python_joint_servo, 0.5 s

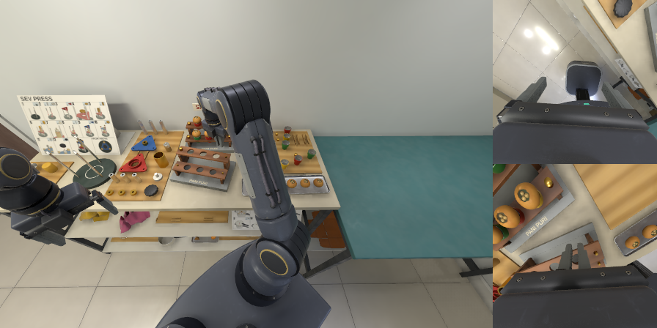R joints -13 39 -35 75 -3 66 58, 543 -339 144, -1 -7 -100, -95 -31 3, 10. L joints -22 16 -2 96 -19 76 26, 420 148 250, 0 0 -100, 0 -100 0, 110. Torso joints 538. Base. Head -41 50. Camera 31 -51 688, 48 -42 -77, -66 -75 0
right.servo_j([-0.221, 0.677, -0.607, 1.306, -0.044, 1.147, 1.019])
right.gripper.move(0.010)
left.servo_j([-0.387, 0.274, -0.037, 1.671, -0.327, 1.335, 0.450])
left.gripper.move(0.110)
torso.move(0.538)
base.move(0.000, 0.000, 0.000)
head.move(-0.716, 0.874)

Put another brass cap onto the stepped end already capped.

right.servo_j([-0.149, 0.545, -0.754, 1.506, -0.067, 1.017, 1.022])
right.gripper.move(0.014)
